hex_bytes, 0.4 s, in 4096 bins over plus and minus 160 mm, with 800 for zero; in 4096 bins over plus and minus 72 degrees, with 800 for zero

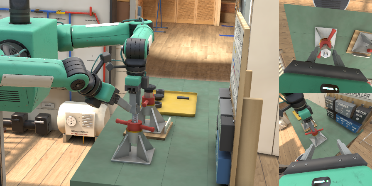R -56 424 1332, 52 58 63, 77 0 -64, 78. L 0 504 1550, 1 100 1, 24 -1 97, 51. Camera 1559, 1 28 96, 100 -3 0

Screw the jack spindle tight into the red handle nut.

8008008008008008004A380580580380E8002C08A5
